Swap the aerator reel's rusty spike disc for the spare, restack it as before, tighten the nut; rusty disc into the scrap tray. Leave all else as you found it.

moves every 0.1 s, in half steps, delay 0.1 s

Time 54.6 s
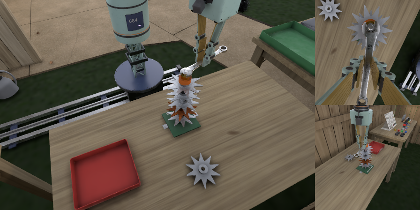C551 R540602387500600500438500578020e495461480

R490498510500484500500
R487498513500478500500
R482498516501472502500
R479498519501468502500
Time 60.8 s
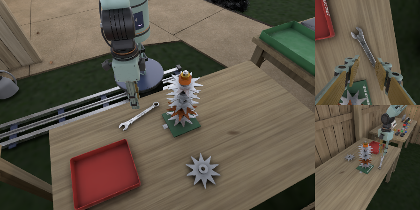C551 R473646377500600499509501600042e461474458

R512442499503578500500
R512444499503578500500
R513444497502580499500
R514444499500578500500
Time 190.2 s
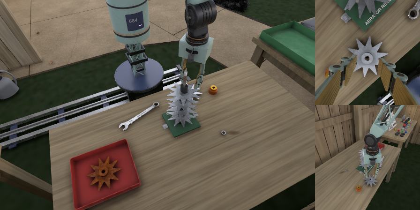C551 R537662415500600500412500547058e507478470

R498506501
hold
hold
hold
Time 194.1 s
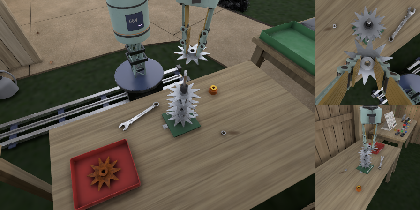C551 R530596395500600501408500540035e489451487

R473472414497498500500
R473490420
R480506439
R485514458
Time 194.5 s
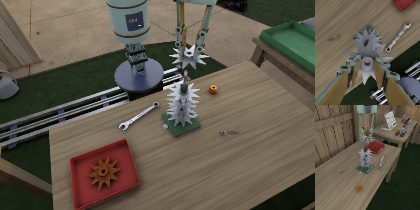C551 R525589378500600502408500539035e485458478

R493516478
R498512491
hold
hold
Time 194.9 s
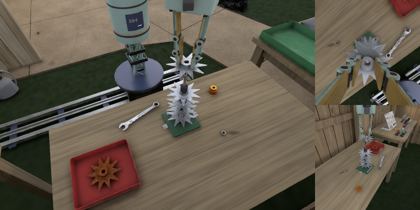C551 R523592372500600500408500539035e485462474

hold
hold
R500510500
R500520500500498500500
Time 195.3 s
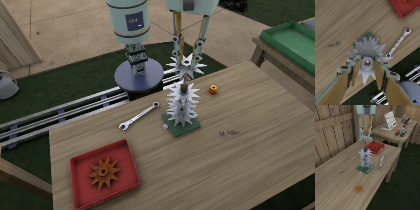C551 R523592372500600500408500539035e485462474

R502528499
R500534500
R500550500
R500566500
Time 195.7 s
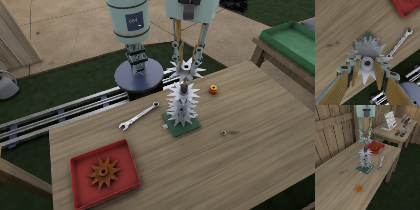C551 R523599372500600500407500538035e486465472

R500564500
R500550500
R500530500
R500518500
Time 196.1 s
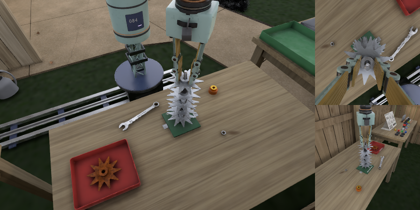C551 R523612372500600500407500538035e487470468

R498508501
hold
R500500500
hold
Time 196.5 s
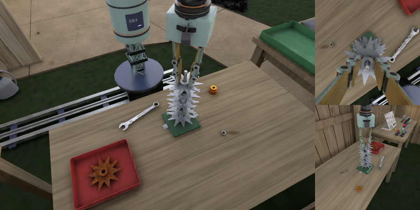C551 R523613372500600500407500538035e487470468

R500502500500500500523
hold
hold
hold
hold
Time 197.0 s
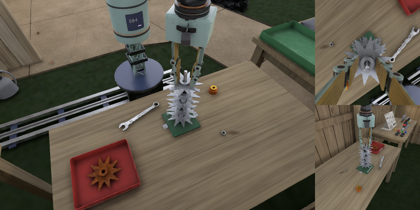C551 R523614372500600500407500538052e487470468

hold
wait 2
R501482502500500500510
R504466502
R511452511
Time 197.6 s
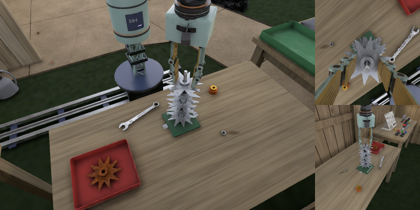C551 R523612372500600500407500538058e487469468

R524456524
R545470544
R560490560
R570516567
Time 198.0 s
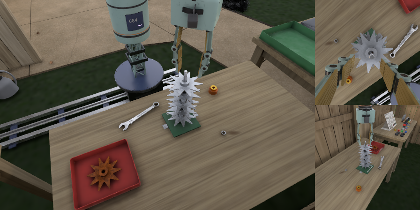C551 R530604379500600499407501538068e491462476

R572530573
R572544573
R570552570
R565558563
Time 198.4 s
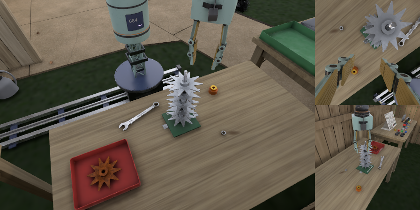C551 R543610393500600499407500538068e498461481

R563566560
R558572558
R554576556
R548584549
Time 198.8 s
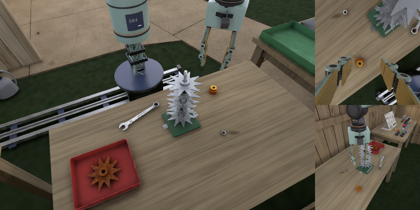C551 R557623406499600500407499538068e509464484

R545592544
R537596534
R527600527
R515598516
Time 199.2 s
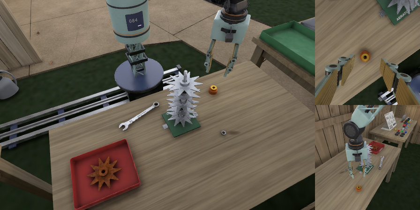C551 R567646416499600500407499538068e522476481

R506590508
R501570502
R500550500
R500528500
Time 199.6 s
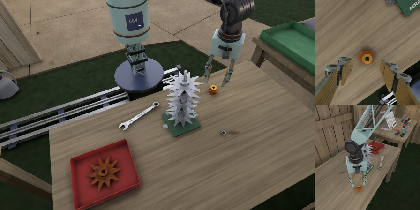C551 R569662418499600500407499538068e526485477

R500514500
hold
R500500500
hold
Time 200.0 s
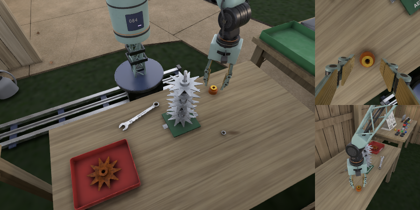C551 R569666418500600500407500538068e526488475

hold
R500512500
R500524500
R502538499
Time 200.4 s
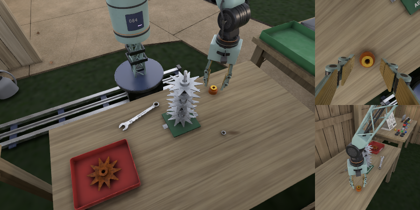C551 R569669418500600500407500538068e527489474

R500540500
R501536502
R500522500
R500508500
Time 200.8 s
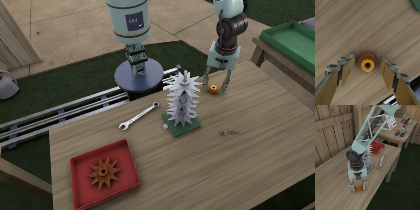C551 R569676418500600500407500538068e528494472

R498504501
hold
R500500500500500500466
hold
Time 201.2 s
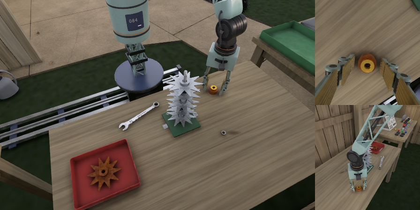C551 R569676418500600500407500538068e529495472

hold
hold
hold
hold
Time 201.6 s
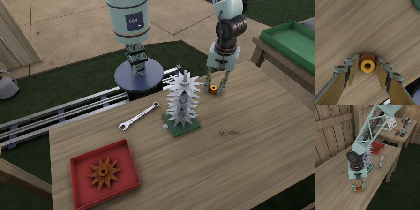C551 R569676418500600500407500538045e529495472

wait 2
R500486500
R499470498
R493446495
R489428489
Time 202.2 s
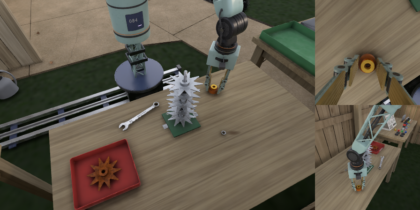C551 R569674418500600500407500538044e528493473

R478410479
R470404468
R463402463
R461404460
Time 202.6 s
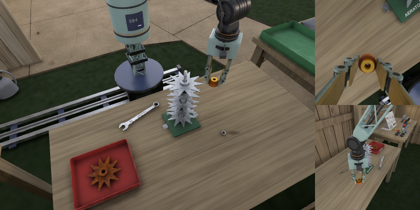C551 R564656414501600499407501538044e521481477

R457406458
R455410456
R454410455
R453412453
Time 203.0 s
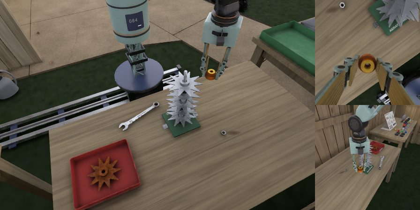C551 R555635405501600500407501538044e510470479

R450412453
R449414451
R449418448
R449422448
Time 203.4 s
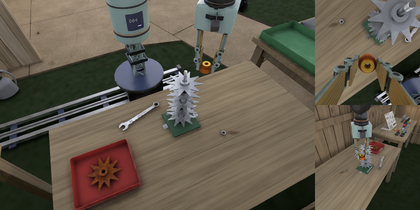C551 R545616394501600500407501538044e500463480

R449426448
R449430448
R449440448
R452448451
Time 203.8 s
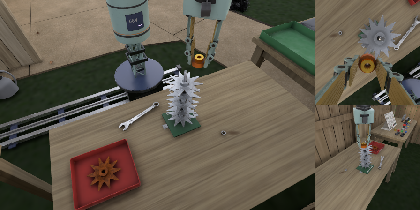C551 R532598382501600501407500538044e489460478

R457468458
R466486466
R477508477
R487520487
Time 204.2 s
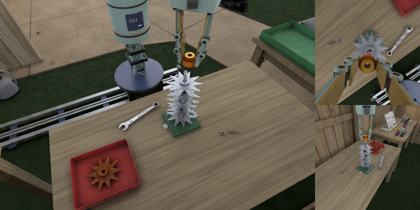C551 R524592374501600501407500538044e486461475

R495520494
R499512498
hold
hold
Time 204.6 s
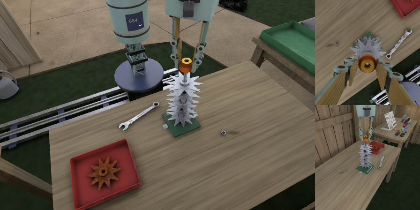C551 R523595372500600500407500538044e485463473

hold
R502510499
R502520499
R502526499
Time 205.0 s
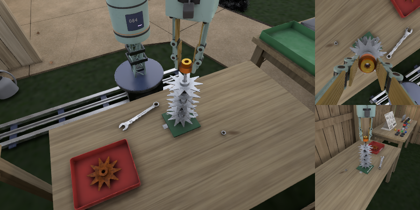C551 R523598372500600500407500538044e486464473

R500526500
R500528500
R500530500
R500530500
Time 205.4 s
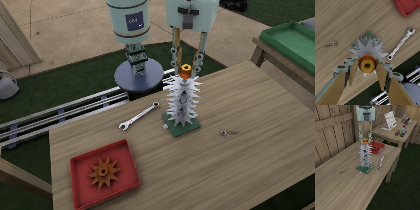C551 R523603372500600500407500538044e486466471

R500534500
R500528500
R500518500
R500508500
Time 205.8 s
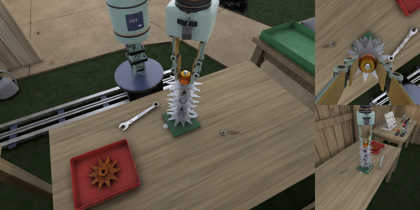C551 R523610372500600500407500538044e487469469

hold
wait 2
R500500500500500500524
hold
hold
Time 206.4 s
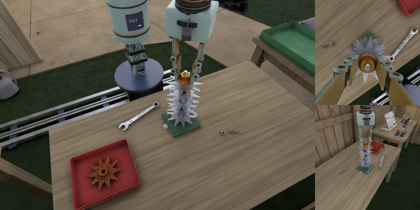C551 R523610372500600500407500538044e487469469

hold
hold
hold
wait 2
R500484500
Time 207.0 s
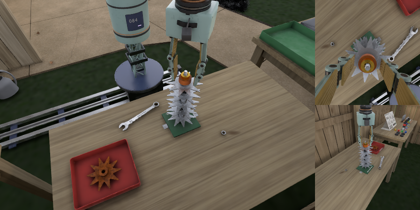C551 R523610372500600500407500538069e487469469

R500464500500500500474
R500434500
R502420499
R512428496501498502500
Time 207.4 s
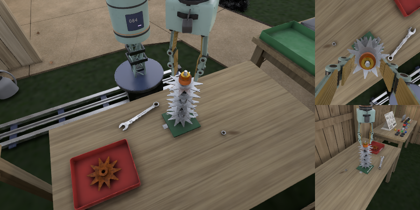C551 R523603372500600500407500538063e486465471

R527456489
R549490482501494502500
R563516476500490500500
R575544469500486500500
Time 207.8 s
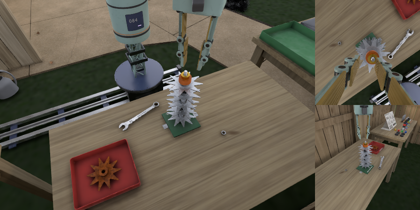C551 R530592369500600500406500535043e491468471

R579564468500482500500
R578578470499480498500
R572584472499478498500
R567588473498478497500
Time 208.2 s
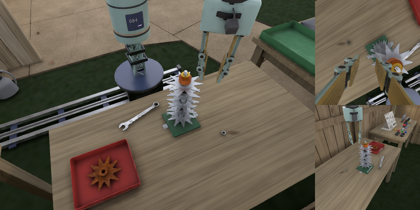C551 R547605363499600501402499522043e502485462

R564592475498480497500
R558596477498480497500
R554600478496478498500
R548604480496478498500
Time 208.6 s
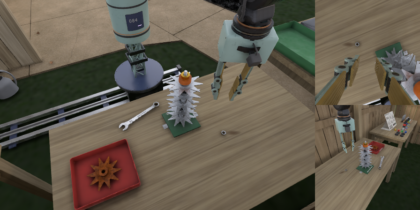C551 R560625358499600502400499506043e511505456

R542604482498480497500
R534610486498482497500
R525610490498486497500
R515604493496492498500
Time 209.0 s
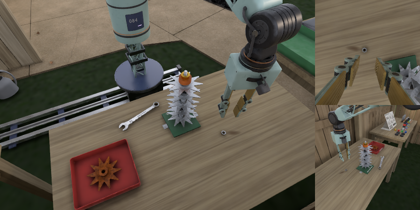C551 R568647355499600502400499492043e517525451

R506594495496496498500
R502574499
R500554500
R498532501
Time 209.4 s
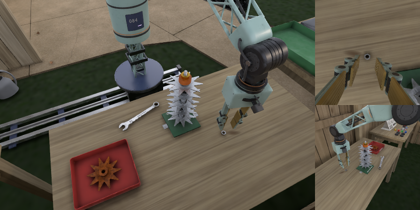C551 R570663354499600501401499489043e519533449

R499516498
R499504498
hold
hold
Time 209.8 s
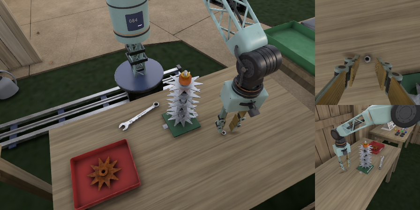C551 R569668354499600500401500489043e519535448

hold
R502510499500496500500
R502522499500490500500
R500532500500488500500
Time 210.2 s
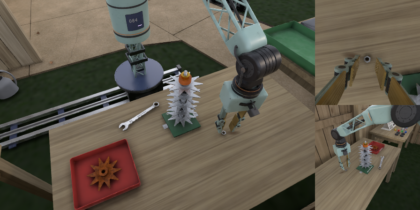C551 R570669354500600500401500487043e519537448

R500532500499490498500
R500528500499494498500
R500522500
R500510500
